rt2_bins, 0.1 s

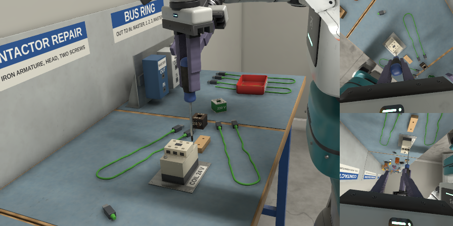R 431 -145 260, 17 89 -43, -98 19 0, 55. L 393 -4 218, 0 0 -100, 70 -72 0, 29. Base. Camera 218 734 478, 27 -88 -40, -96 -26 -7

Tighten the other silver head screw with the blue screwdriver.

0 128 128 128 128 128 128 146 128 128 125 128 128 132 255 128 128 128
